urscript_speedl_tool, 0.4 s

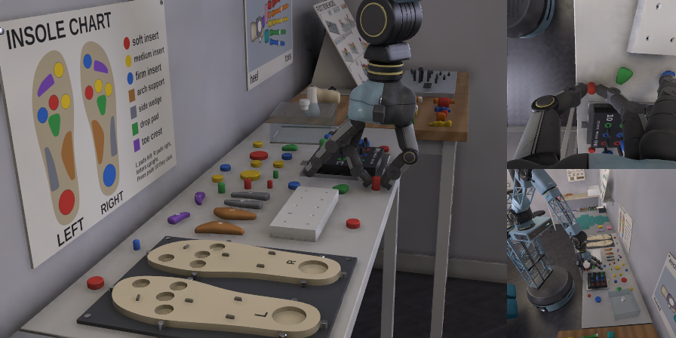R 209 384 1067, -4 100 1, -95 -4 31, 12, tips 0 -19 176, 30 117 163, 0 17 178, -30 118 163. Base. Camera 1210, -1 32 95, 100 3 0

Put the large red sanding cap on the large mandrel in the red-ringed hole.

speedl(in_tool([-0.060, 0.046, -0.067, -0.01, 0.00, -0.25]), a=5)
rq_move(255)
set_thumb([0.000, 0.000, 0.000])
set_index([0.000, 0.000, 0.000])
set_middle([0.000, 0.000, 0.000])
set_ring([0.000, -0.011, 0.009])
set_base([0.000, 0.000, 0.000])
